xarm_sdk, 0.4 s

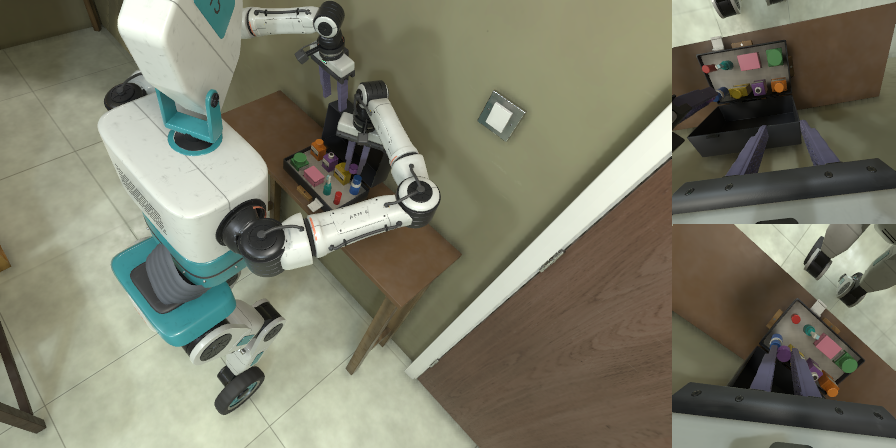R 480 -103 138, 3 2 -100, -47 88 0, 25. L 547 66 235, 24 -2 -97, 7 100 0, 60. Base. Camera -204 -559 980, 48 33 -81, 71 -69 14
right.set_servo_cartesian([479.9, -102.6, 138.2, 179.8, 2.3, -152.1])
right.set_gripper_position(166)
left.set_servo_cartesian([547.3, 66.0, 234.9, -179.9, 13.8, 175.7])
left.set_gripper_position(397)
base.move(0.0, 0.0, 0.0)

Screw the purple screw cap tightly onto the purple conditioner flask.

right.set_servo_cartesian([498.6, -12.6, 127.4, 180.0, 3.0, -145.1])
right.set_gripper_position(0)
left.set_servo_cartesian([496.0, 153.6, 221.0, -180.0, 7.7, 176.1])
